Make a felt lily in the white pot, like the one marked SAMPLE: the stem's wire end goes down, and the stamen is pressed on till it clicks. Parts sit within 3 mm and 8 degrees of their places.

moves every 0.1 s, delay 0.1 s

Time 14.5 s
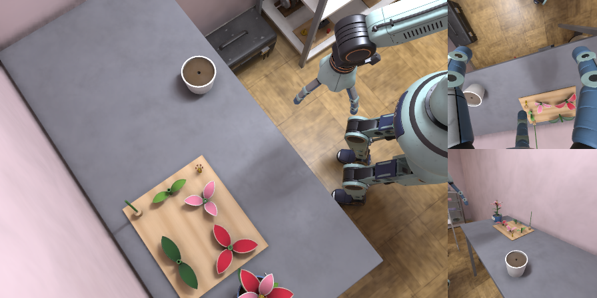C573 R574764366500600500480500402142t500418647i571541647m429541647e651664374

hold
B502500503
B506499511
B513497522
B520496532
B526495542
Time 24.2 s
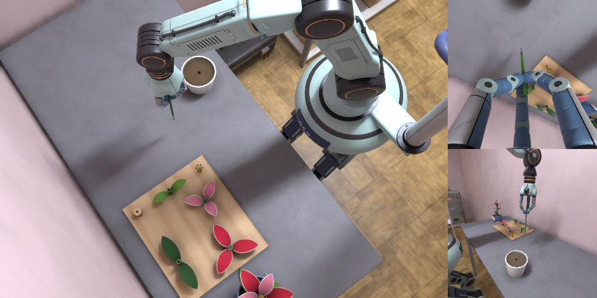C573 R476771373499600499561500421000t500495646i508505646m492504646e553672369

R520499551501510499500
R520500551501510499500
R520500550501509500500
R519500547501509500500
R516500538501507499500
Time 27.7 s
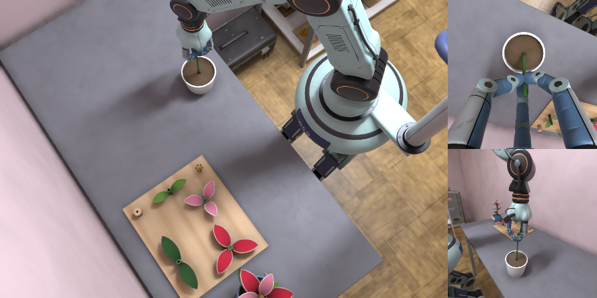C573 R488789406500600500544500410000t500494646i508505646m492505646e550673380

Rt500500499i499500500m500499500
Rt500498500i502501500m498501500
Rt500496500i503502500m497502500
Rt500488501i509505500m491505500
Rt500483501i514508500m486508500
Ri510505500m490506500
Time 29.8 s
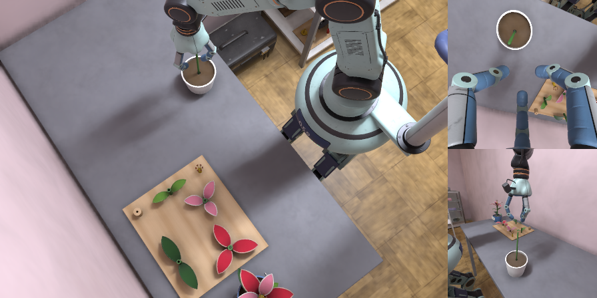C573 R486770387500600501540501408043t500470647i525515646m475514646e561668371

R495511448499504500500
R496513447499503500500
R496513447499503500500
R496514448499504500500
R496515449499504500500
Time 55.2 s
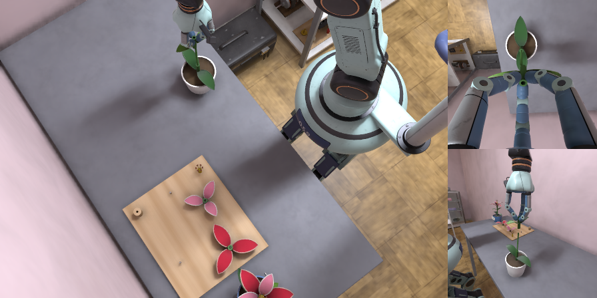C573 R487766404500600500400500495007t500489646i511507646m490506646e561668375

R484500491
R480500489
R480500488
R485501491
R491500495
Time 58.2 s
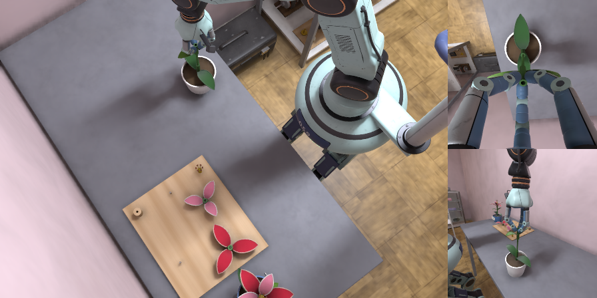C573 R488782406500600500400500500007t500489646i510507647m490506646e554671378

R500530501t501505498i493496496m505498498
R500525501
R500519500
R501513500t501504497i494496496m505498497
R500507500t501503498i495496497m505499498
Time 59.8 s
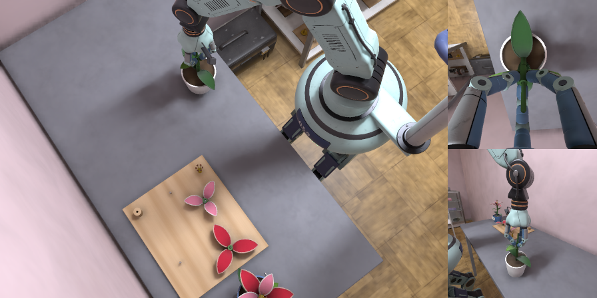C573 R488795407500600500400500500015t500485646i514509647m486508646e547674381

hold
Ri502501500
Ri501500500
hold
hold
R500494500t500496500i503502500m497502500
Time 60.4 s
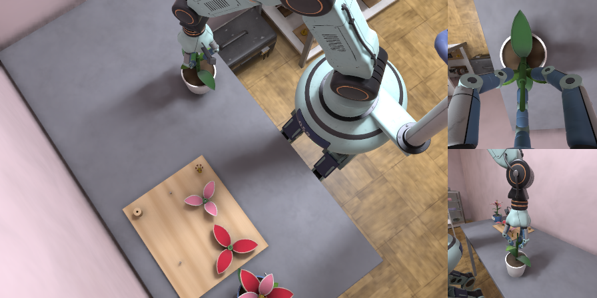C573 R488795407500600500400500500030t500477646i520511646m480512646e547674381

R500485500
R500472500
R500462499
R501460497500498500500
R501462493500495500500
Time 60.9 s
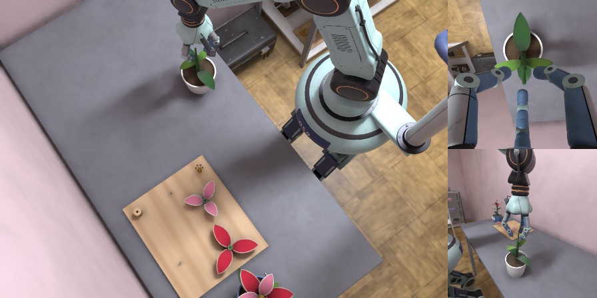C573 R488779406500600500400500498037t500473646i523513647m478513646e556670377

R504471481500493500500
R506481467500491499500
R507492456500489499500
R508502450500488500500
R509509448499488500500
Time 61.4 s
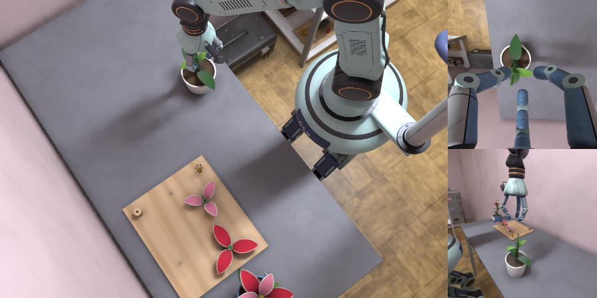C573 R492771387500600501402500480037t500473646i523513647m477513646e566667371

R510513448499488500500
R509515448499487500500
R509516449499487500500
R509516449499488500500
R509517450499488500500
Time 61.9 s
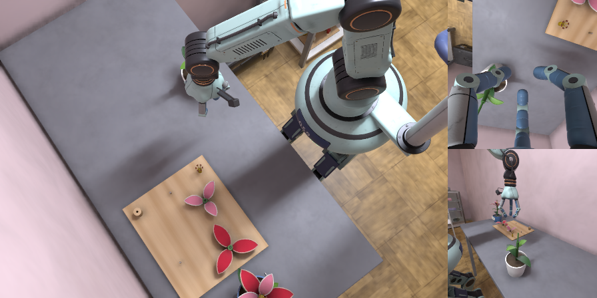C573 R497779359500600501409500458037t500473646i523513647m477513646e568667366

R509518450499487500500
R509519449499487499500
R509519449499488499500
R508519450499488500500
R509519450499487500500
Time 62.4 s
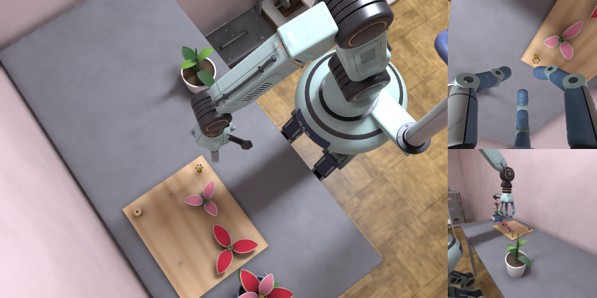C573 R502788332500600502422501438037t500473646i523513647m477513646e562669359

R509519450498487500500
R509520450498488500500
R509521450499488500500
R509522450499488500500
R508522452499488500500
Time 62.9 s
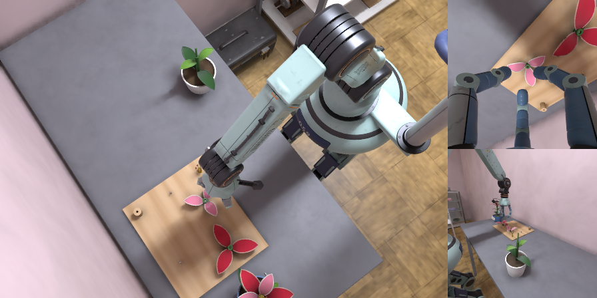C573 R507799305500600501439501421037t500473646i523513647m477513646e554676345

R508524451499487500500
R508524453499488500500
R508526456499489500500
R507526461499490500500
R506525470499494500500
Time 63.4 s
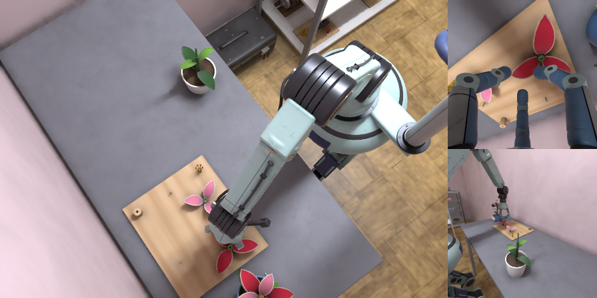C573 R512813279500600501459501409037t500473646i523513647m477513646e549688328

R504522479
R502516488499499500500
R501510495
R500506499
hold
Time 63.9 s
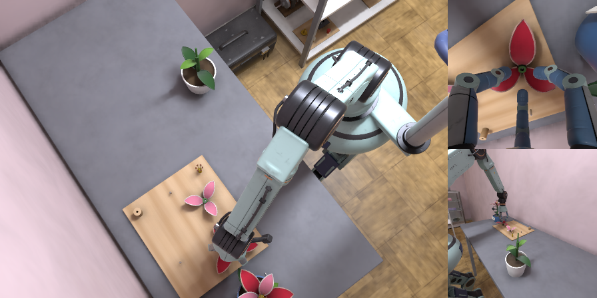C573 R513820274500600500460500408037t500473646i523513647m477513646e547694322

hold
R500500500
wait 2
R499505500
R499510501
R499516501
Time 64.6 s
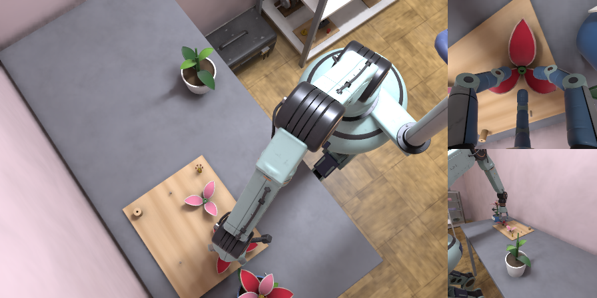C573 R513822274500600500460500408037t500473646i523513647m477513646e546695321

R499519501
R499515500
R500510500
R500504500
hold
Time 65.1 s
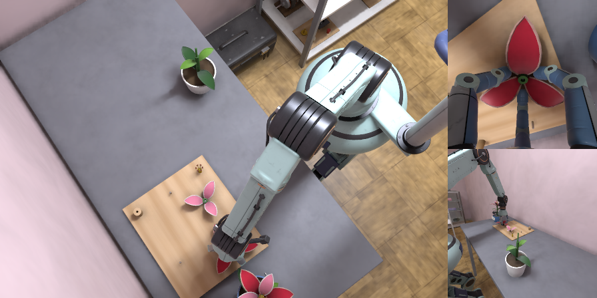C573 R512829275500600500460500408037t500473646i523513647m477513646e544699319

hold
Rt500504500i496497500m503498500
hold
Rt500504500i496497500
Rt500504500i496498500m503498500
Rt500504500i499500500m503498500
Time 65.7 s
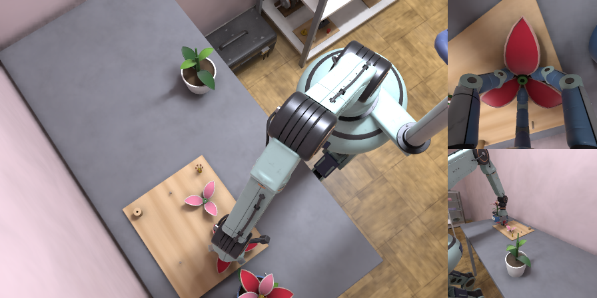C573 R512829275500600500460500408029t500478647i519511647m481511646e544699319

Rt500499500m504498500
R500501500t500502499i496497498m502498499
Rt500505498i491494496m506496497
hold
Ri492496497
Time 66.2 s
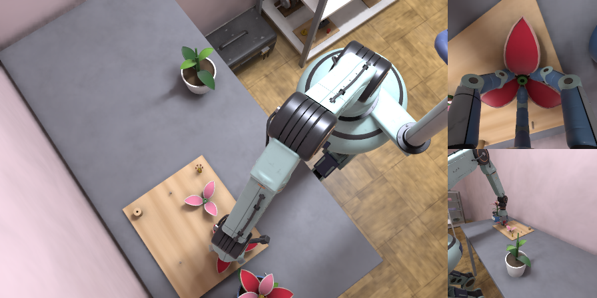C573 R512829275500600500460500408025t500479646i518510646m482510646e544699319

R500500500t500505498
hold
hold
R500496500
R500491500
R500483500
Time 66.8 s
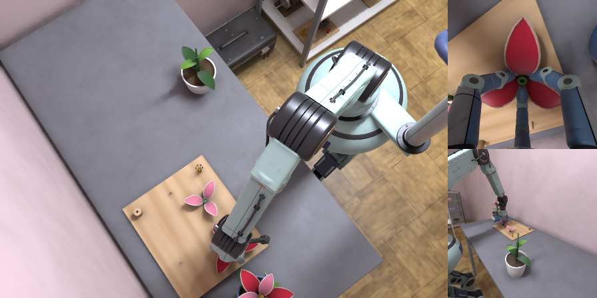C573 R512828275500600500460500408025t500480646i517510646m482510646e545698320

R500476501
R499467506
R497462514
R495463526
R493465537
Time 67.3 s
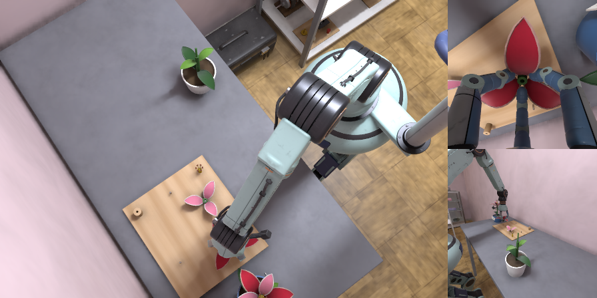C573 R511810281499600500460499408025t500480646i517510646m482510646e550687330

R491469543
R491473546
R490476548
R490479549
R490480551
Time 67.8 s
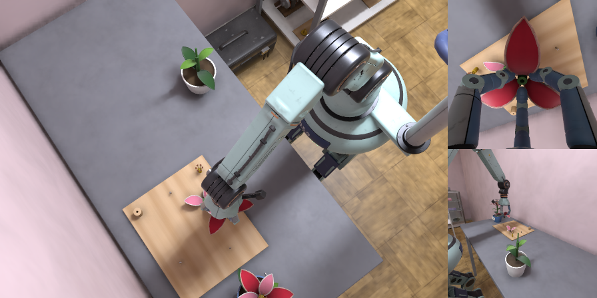C573 R507796303499600499460499408025t500480646i517510646m482510646e556675348

R490482550
R490483550
R490483552
R489484552
R489484552
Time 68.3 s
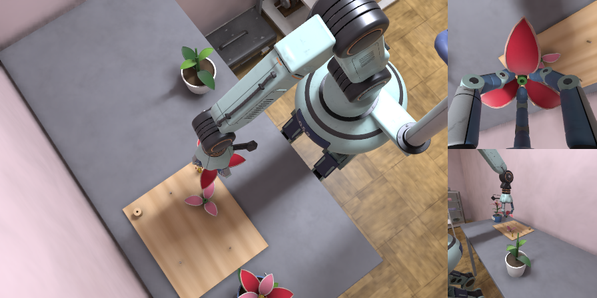C573 R501786331500600499460499408025t500480646i517510646m482510646e563669361

R490485552
R489485553
R489485553
R489485552
R490486553
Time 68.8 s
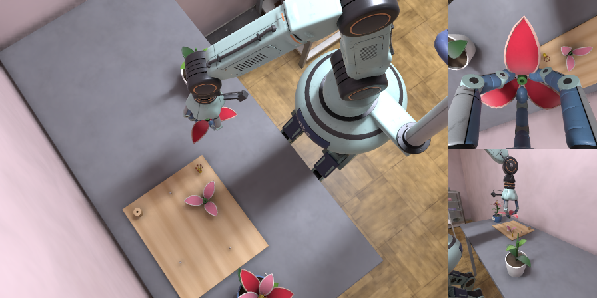C573 R495777362500600499460499408025t500480646i517510646m482510646e567667367

R490487552
R489488552
R490490548
R492493540
R493495532
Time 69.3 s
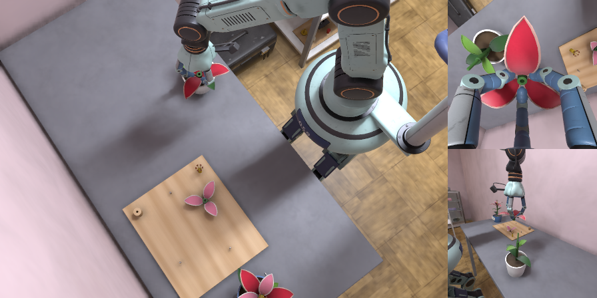C573 R491771386500600499460499409025t500480646i517510646m482510646e565667371

R495497522
R497499513
R499500506501499500500
R499500502
hold
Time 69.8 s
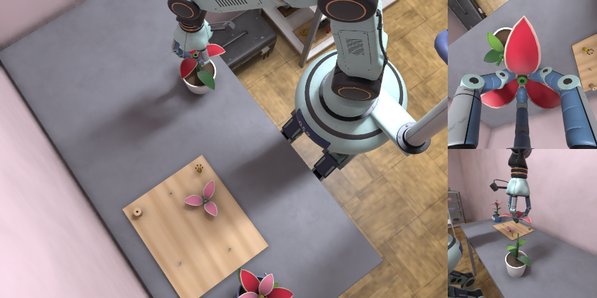C573 R489770395500600500460500408025t500480646i517510646m482510646e562668373

R500500500
hold
hold
R500501506
R499502514
R499505522500501500500
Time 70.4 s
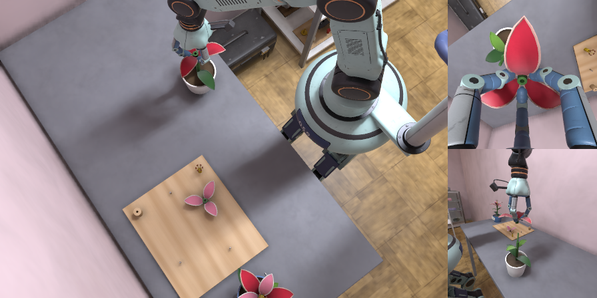C573 R489770398500600500460500408025t500480646i517510646m482510646e561668374

R499508526
R499510521
R499511513501501501500
R500509505
R500508501
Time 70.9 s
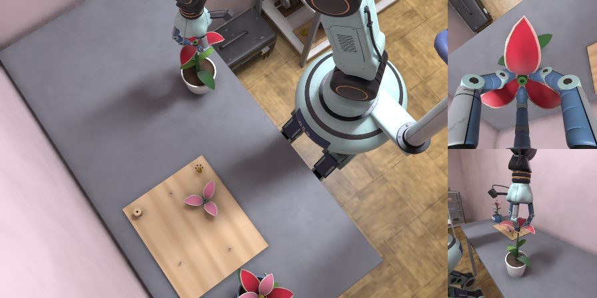C573 R488776407499600500459500409025t500480646i517510646m482510646e557669377

R500507500
R500505500
R500503500
hold
hold
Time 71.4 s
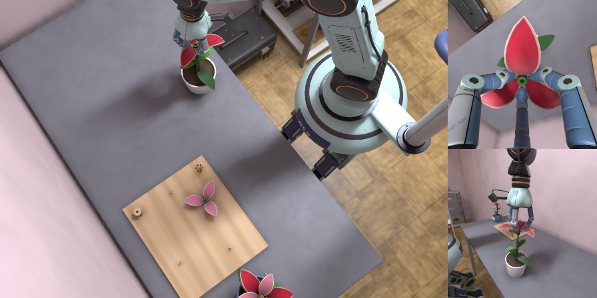C573 R488778407499600500459500409025t500480646i517510646m482510646e556670377

hold
R500507499
R500515499
R500520499
R501520499
R501515500
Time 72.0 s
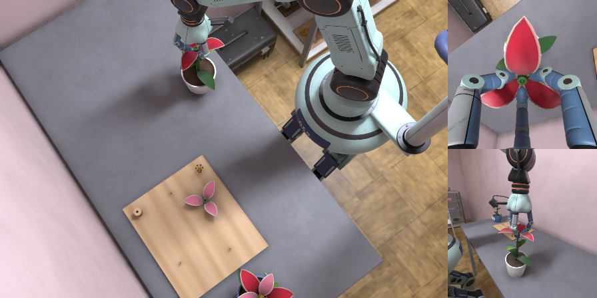C573 R488785406500600500459500409025t500480646i517510646m482510646e553671379

R500509500
R500505500
hold
hold
hold
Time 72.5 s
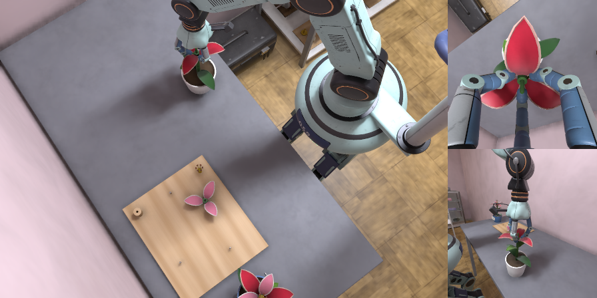C573 R488788406499600500459500409025t500480646i517510646m482510646e551672379

Rt500501499i498498498m502499498
Rt500494500i505502500m496503500
Rt500489501i510505501m491506501
Rt500489501i510506501m491506501
Rt500493501
Rt500498500
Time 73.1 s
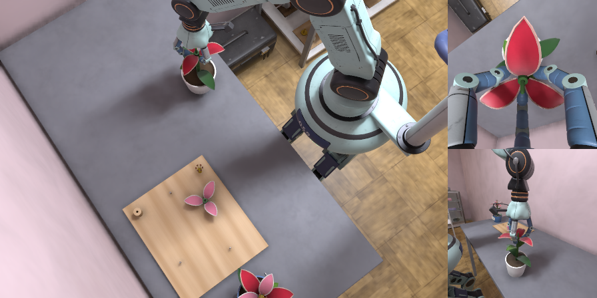C573 R488788406499600500459500409045t500469647i526515647m474515646e551672379

Ri501501500m499500500
hold
hold
R500493500t500505500i495497500m504498500
R500484499
R501472499m504498500
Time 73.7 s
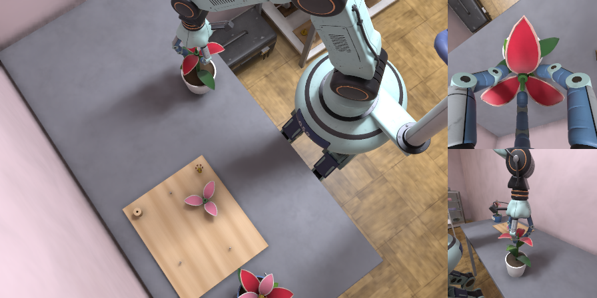C573 R488785406499600500459500409042t500472647i525514647m475515647e553671378

R501464497500499499500t500503499i495497498m504498499
R500467486500496499500t500501500i499499500m501499500
R501475473500493500500
R502488459499489500500
R502499448499486499500
